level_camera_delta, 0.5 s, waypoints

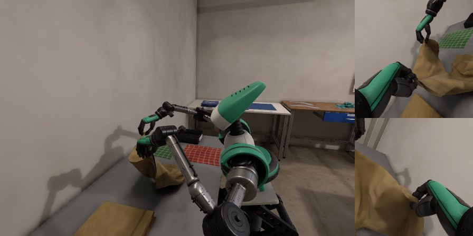R -201 394 978, -31 94 -14, -84 -34 -42, 0, tips 14 43 122, 19 59 125, 4 58 126, -13 53 121, -28 54 109. L -132 386 710, -18 96 21, 63 28 -72, 0, tips 16 -50 121, 22 -61 126, 5 -48 123, -12 -50 122, -27 -52 109. Base. Camera 681, 0 29 96, 100 1 0

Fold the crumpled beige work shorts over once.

R524432535494517511499t504526486i500481492m501490495r500501500l500500500 L491459499506507506500t503479488i498521492m500503498r500500500
